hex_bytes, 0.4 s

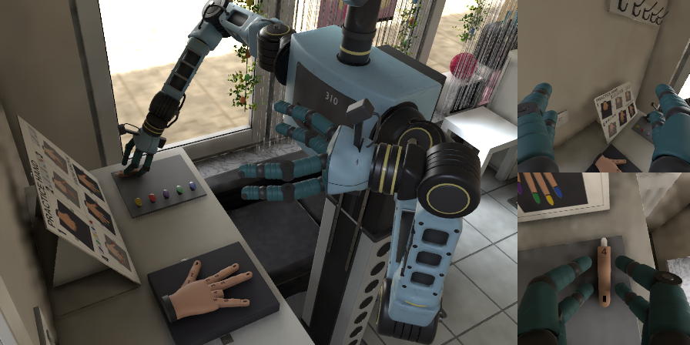R -323 871 1059, -47 87 -17, -35 0 94, 25, tips 19 -21 132, 19 20 131, -19 21 131, -19 -21 131. L 33 353 481, -93 10 34, 33 -11 94, 112, tips 19 66 131, 19 -66 131, -19 -66 131, -19 66 131. Base. Camera 1804, 4 63 77, 100 -6 0

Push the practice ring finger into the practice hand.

7FA800805800800800C598008008008008008008007B67FC8008597F2800800800800800800000800800800800800800800800800800800800800800800
